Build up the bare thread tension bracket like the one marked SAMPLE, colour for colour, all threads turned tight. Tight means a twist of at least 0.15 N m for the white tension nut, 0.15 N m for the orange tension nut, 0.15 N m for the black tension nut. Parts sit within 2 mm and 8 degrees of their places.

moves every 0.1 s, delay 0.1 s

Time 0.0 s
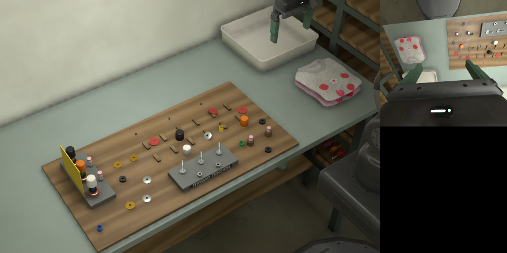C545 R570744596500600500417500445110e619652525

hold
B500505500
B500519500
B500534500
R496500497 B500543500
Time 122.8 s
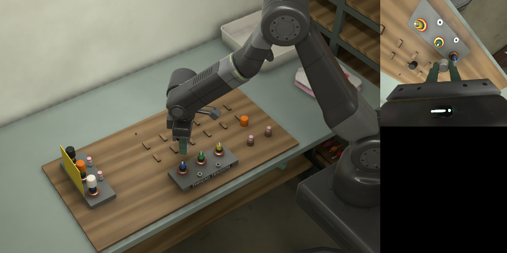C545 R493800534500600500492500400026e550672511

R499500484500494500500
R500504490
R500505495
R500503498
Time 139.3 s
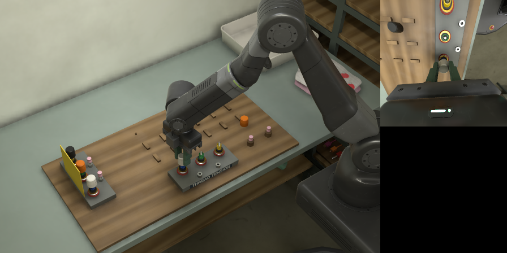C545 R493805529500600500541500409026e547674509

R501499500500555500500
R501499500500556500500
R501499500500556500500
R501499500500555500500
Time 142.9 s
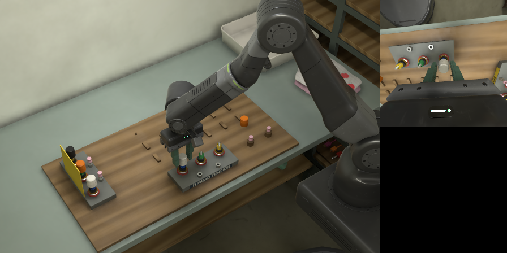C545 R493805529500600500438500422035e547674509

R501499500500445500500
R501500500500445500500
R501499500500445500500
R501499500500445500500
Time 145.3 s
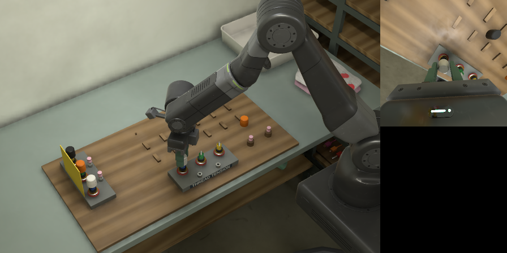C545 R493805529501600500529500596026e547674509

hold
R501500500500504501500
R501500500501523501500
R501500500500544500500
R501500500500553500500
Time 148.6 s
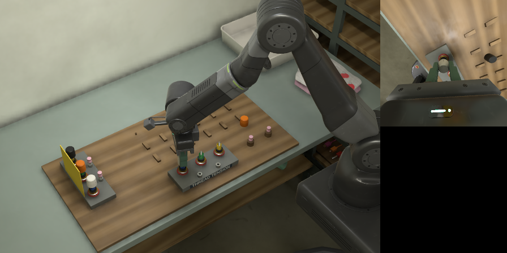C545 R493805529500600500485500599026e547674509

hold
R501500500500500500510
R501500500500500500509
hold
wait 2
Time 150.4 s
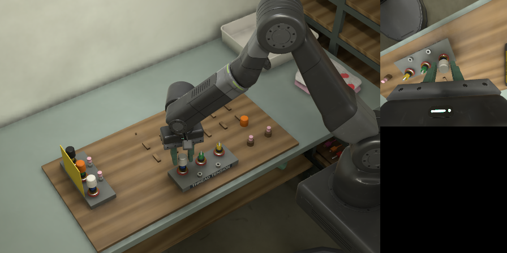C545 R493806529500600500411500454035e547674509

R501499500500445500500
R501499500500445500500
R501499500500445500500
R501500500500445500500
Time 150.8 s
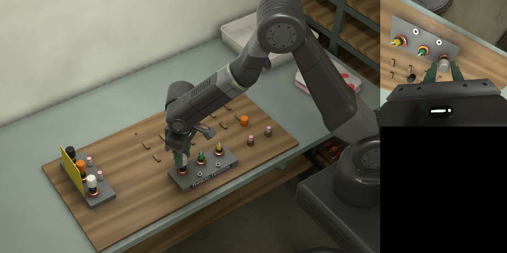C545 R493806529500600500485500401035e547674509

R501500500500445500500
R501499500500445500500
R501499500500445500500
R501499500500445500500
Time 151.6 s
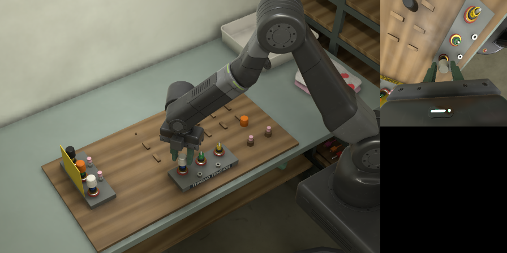C545 R493806529500600500600500495035e547674509

R501499500500445500500
R501499500499445500500
R501499500499445500500
R501499500500445500500
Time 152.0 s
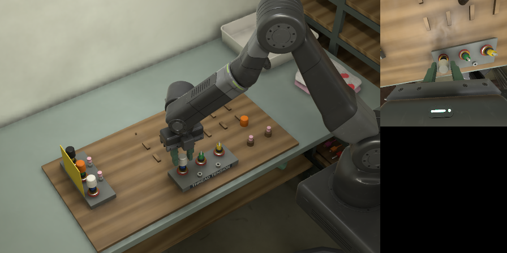C545 R493806529501600500571500571035e546674509

R501499500500445501500
R501500500500457501500
R501500500500479500500
hold
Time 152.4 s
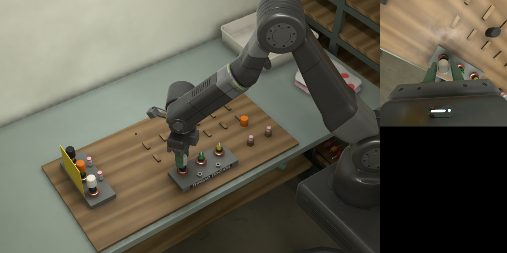C545 R493806529500600500528500596035e547674509

hold
R501499500500501500481
hold
hold
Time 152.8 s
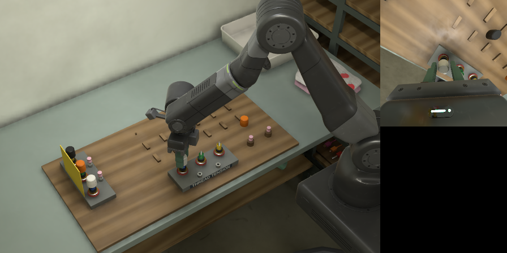C545 R493806529500600500529500596033e546674509

hold
hold
hold
R502499500500512500500
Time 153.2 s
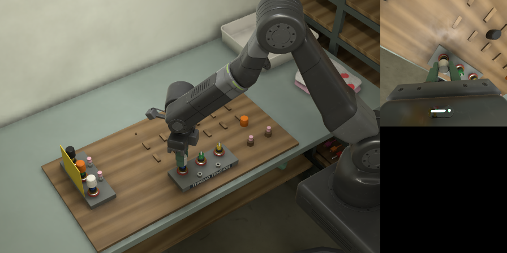C545 R493806529500600500529500596026e546674509

R502499500500534500500
R502499500500550500500
R502499500500555500500
R501499500500555500500
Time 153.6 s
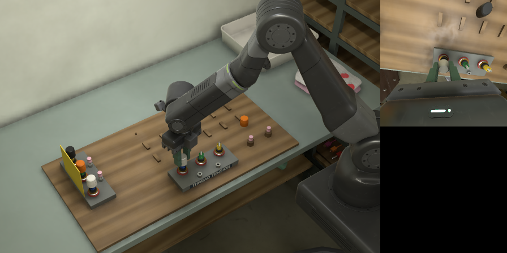C545 R493806529500600500581500558026e547674509

R501499500500555500500
R501499500500555500500
R501499500501555500500
R501499500501556500500
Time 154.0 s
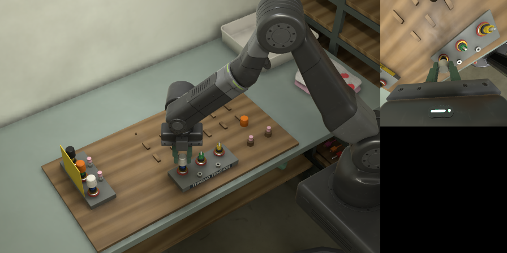C545 R493806529500600500595500469026e547674509

R501499500500556500500
R501499500500555500500
R501499500500555500500
R501499500500555500500
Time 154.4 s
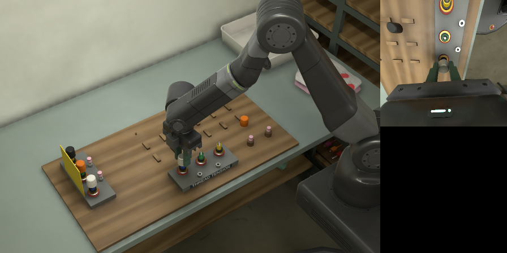C545 R493806529500600500550500413026e547674509

R501499500500555500500
R501499500500556500500
R501499500500556500500
R501499500500555500500
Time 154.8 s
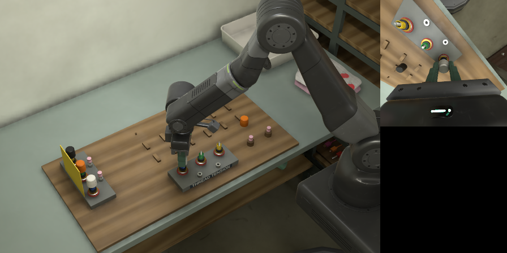C545 R493806529500600500468500405026e547674509

R501499500500555500500
R501499501500555500500
R501499501500555500500
R501499501500555500500
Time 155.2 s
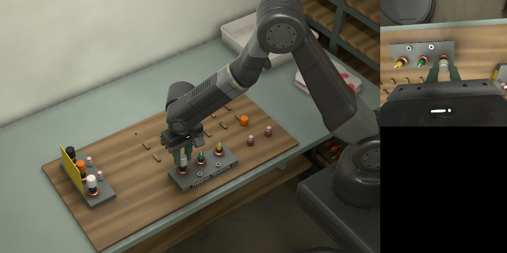C545 R493806529500600500409500459026e547674509

R501499501500556500500
R501499501500553500500
R501499501500548500500
R501499501500543500500
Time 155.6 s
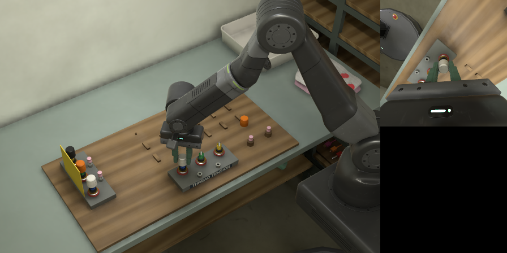C545 R493806529500600500407500536026e547674509

R501499501500540500500
R501499501500538500500
R501499501500536500500
R501499501500527500500
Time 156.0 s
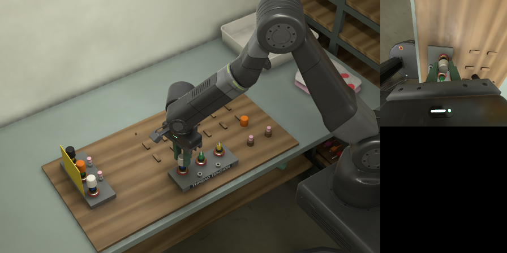C545 R493806529500600500444500583026e547674509

R501499500500514500500
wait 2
R501499500500501500510
R501499500500501500509
hold
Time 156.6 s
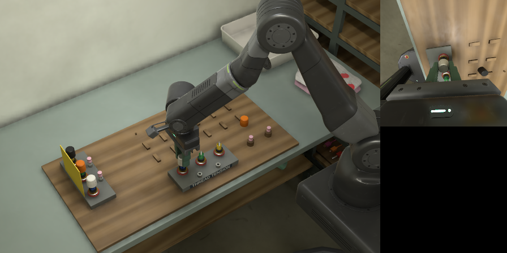C545 R493806529500600500449500586026e547674509

hold
hold
hold
hold
hold
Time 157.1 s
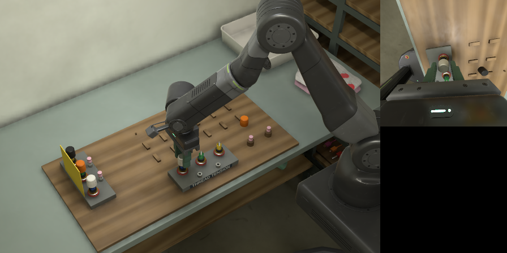C545 R493806529500600500450500587035e547674509

R501487500
R501475501500499500500
R501471506500492500500
R500474513500484500504
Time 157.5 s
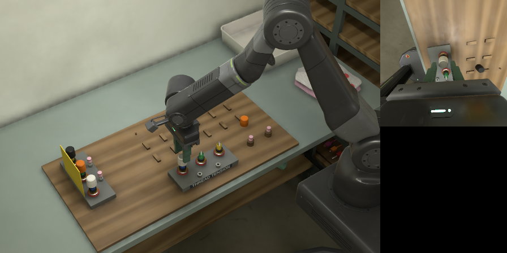C545 R493798530500600500446500584035e552670509

R498488521500477500500
R499503527500473500500
R499511529500471500500
R499511529500470500500
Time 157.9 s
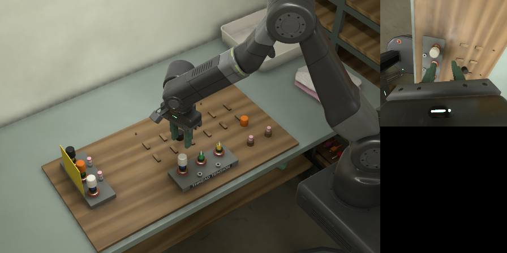C545 R492797541500600500418500557039e551672515

R499511528500470500500
R499511528500470501500
R499511528500470501500
R499510529501470500500
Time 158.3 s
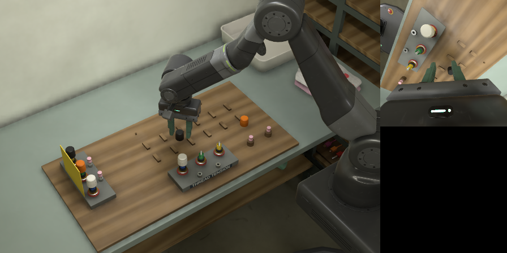C545 R491802555500600500400500509039e547676522

R499511529501470500500
R499511527500471500500
R499511523500475500500
R499510518500480500500
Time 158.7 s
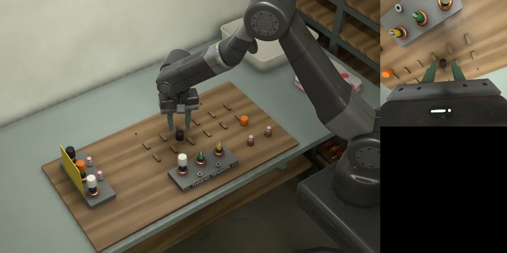C545 R490807565500600500404500473039e543681529

R501511512500488500500
R501511507
R501507502
R501503500
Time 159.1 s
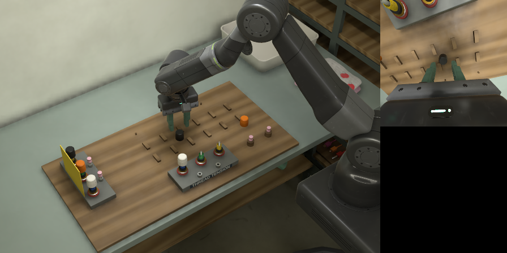C545 R489812569500600500407500462039e540685532

hold
hold
hold
R502508500
R503516501
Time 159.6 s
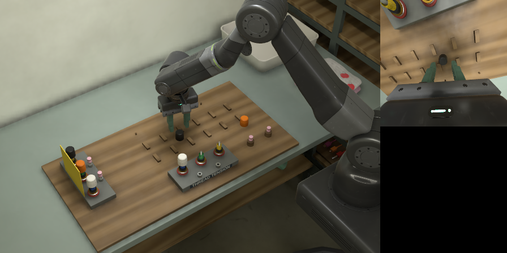C545 R490815569501600500407500463039e539686533

R502518501
R501514500
R501509500
R501504500
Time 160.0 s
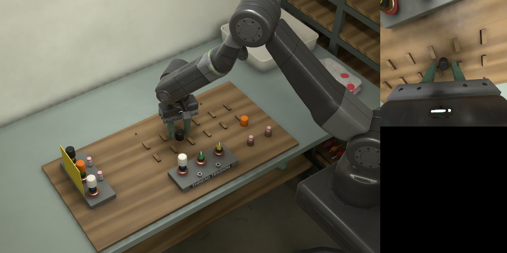C545 R490820569501600500407500463039e536689534

R501501500
hold
R501500500500500501483
hold
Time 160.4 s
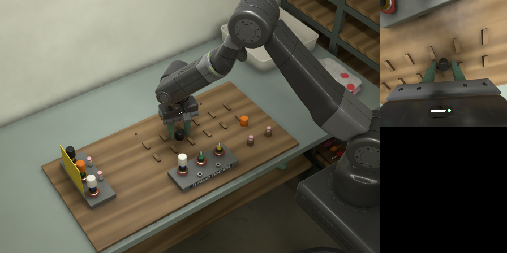C545 R490821569500600500407500463039e536690534

hold
hold
hold
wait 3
R503488498500496500500
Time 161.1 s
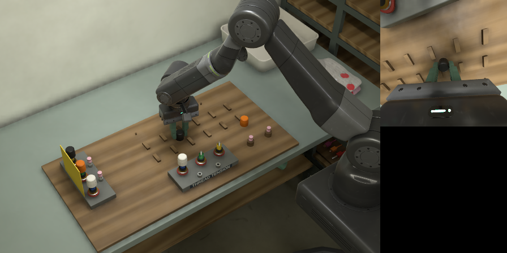C545 R490821569500600500408500462026e536690534

R506476496500492500500
R515470490500487500500
R524470483500483500500
R530473478500481500500
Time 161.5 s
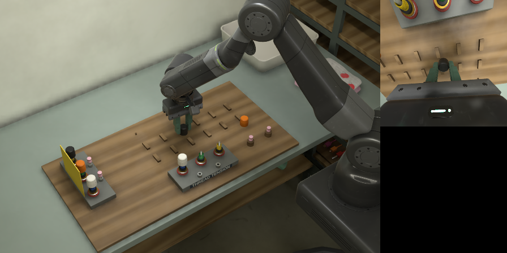C545 R497808564499600500418499443026e544680530

R534479475500480500500
R536484474500481499500
R535486474500482499500
R531489477500484500500
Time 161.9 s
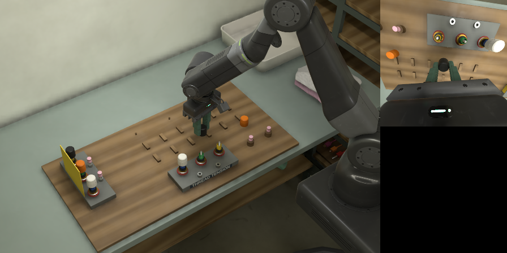C545 R510802554500600500435500424026e556669522

R526492481500487500500
R519498487500492500500
R512504492
R506505496
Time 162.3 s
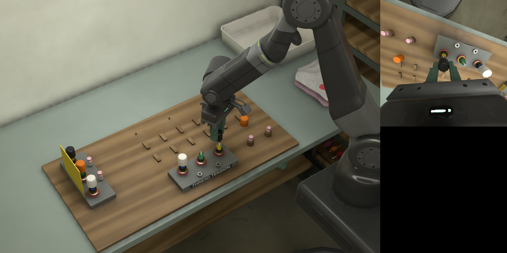C545 R519801548500600500445500416026e562666519

R502503499
hold
hold
hold
R501501500
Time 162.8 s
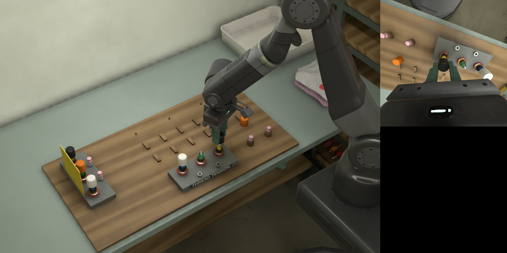C545 R519802548500600500445500416026e561666519

R501503500
R501504499
R501505499
R501504500
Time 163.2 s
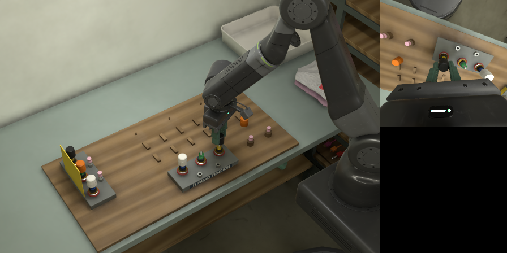C545 R519804548500600500445500416026e559667519

R501502500500503500490
R501500500500520500500
R502500501500539500500
R502500501500548500500
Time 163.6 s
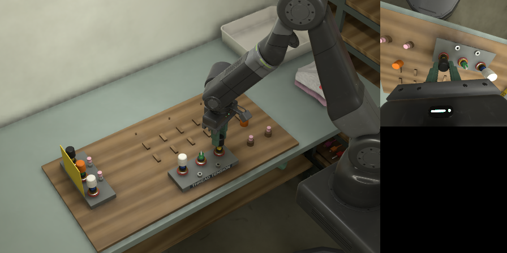C545 R519804548500600500429500430026e559667519

R502500500500549500500
R502500500500549500500
R502500500500550500500
R502500500500550500500
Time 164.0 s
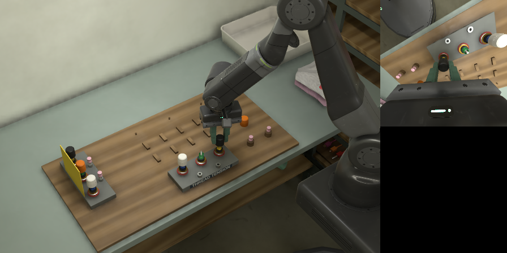C545 R520805548500600500400500506025e559667520

R502500500500549500500
R501500500500549500500
R501500499500550500500
R501500499500550500500
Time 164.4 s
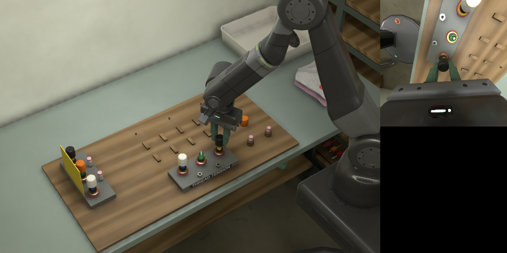C545 R520805548500600500425500566025e559667520

R501500499500549500500
R501500499500549500500
R500500499500546500500
R500500500500529500500
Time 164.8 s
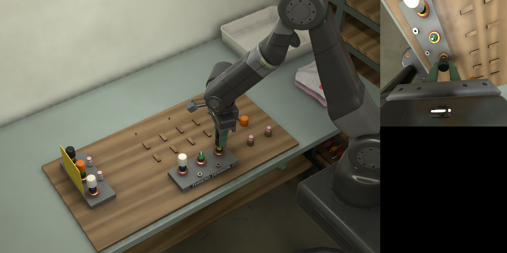C545 R520805547500600500489500599025e559667519

hold
hold
R500500500500500500500
hold
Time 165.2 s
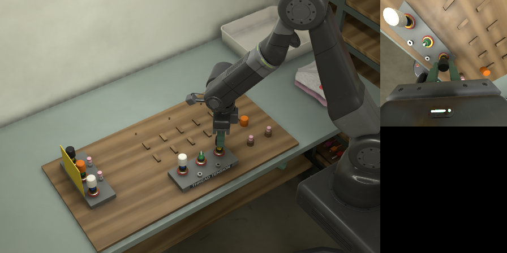C545 R520805547500600500506500600025e559667519

hold
R500500500500499500510
R500500500500499500509
hold
hold
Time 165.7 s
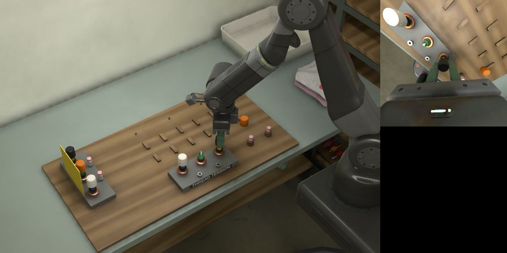C545 R520805547500600500506500600035e559667519

R501500500500496500500
R501499500500477500500
R501499500500456500500
R501499500500447501500
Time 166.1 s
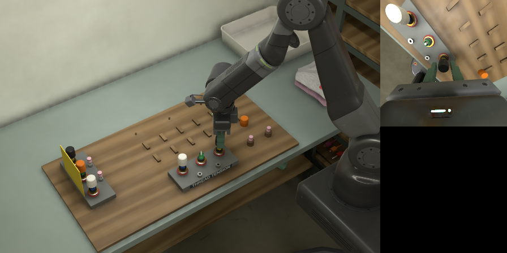C545 R520805547500600500482500598034e559667519

R501500500500445501500
R501500500500445500500
R501500500500445499500
R501499500500445500500
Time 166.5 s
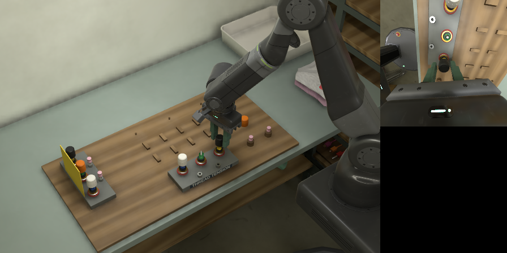C545 R520805547500600500410500544034e559667519

R501499500500445500500
R501499500500445500500
R501500500500445500500
R501500500500445500500
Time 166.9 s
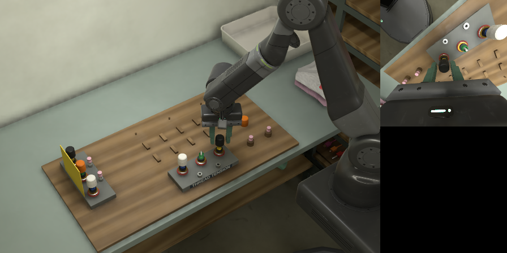C545 R520805547500600500404500473034e559667519

R501499500500445500500
R501499500500445500500
R501499500500445500500
R501500500500445500500
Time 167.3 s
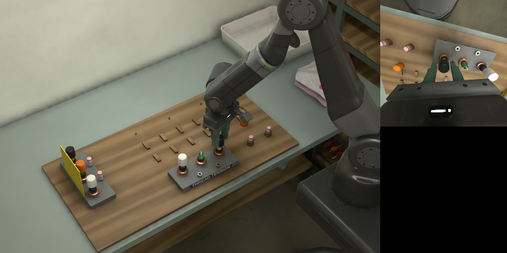C545 R520805547500600500465500406034e559667519

R501500500500445500500
R501500500500445500500
R501499500500445500500
R501499500500445500500
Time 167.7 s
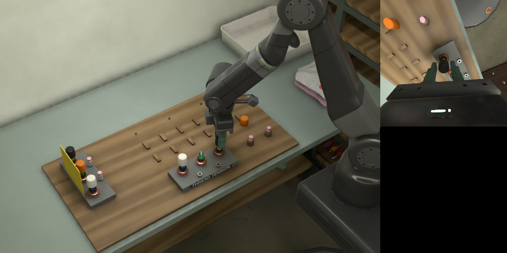C545 R520805547500600500546500411034e559667519

R500499500500445500500
R500500500500445500500
R501500500500444500500
R501499500500444500500
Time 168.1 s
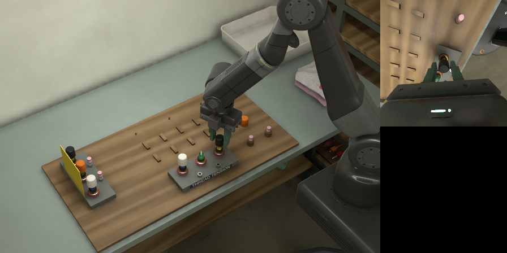C545 R520805547500600500597500475034e559667519

R501499500500445500500
R501499500500445501500
R501500500500445501500
R501500500500445500500
